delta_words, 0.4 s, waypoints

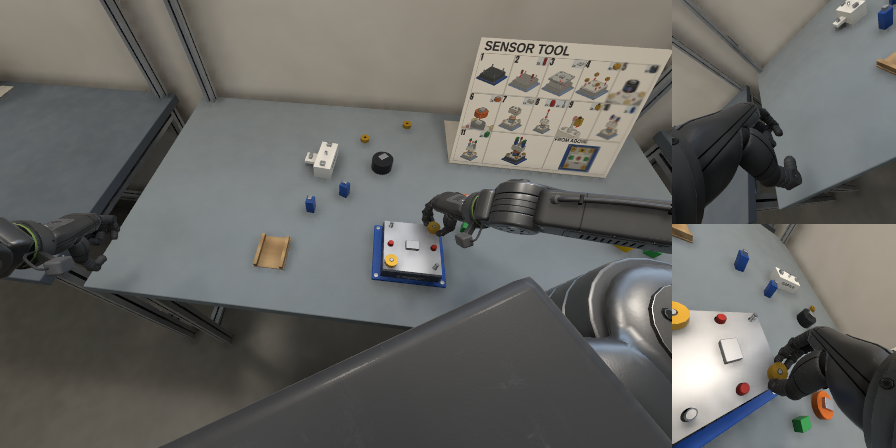R 217 520 329, -1 100 0, -47 0 88, 21, tips 13 22 105, 21 55 106, 5 56 105, -9 36 47, -18 35 43. L -407 453 235, 0 100 0, -1 0 -100, 20, tips 14 -17 90, 14 -62 92, 5 -36 62, -9 -34 55, -18 -32 50. Base. Head -23 57. Camera 584, 0 84 54, 100 0 0

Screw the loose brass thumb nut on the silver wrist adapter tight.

R right 1 down 1 near 1 ccw 20 open 10t500494500i500508500m500507500r500499501l500500501 L right 0 tipaway 0 open 1t500501501i501500500m500500500r500500500l501500499
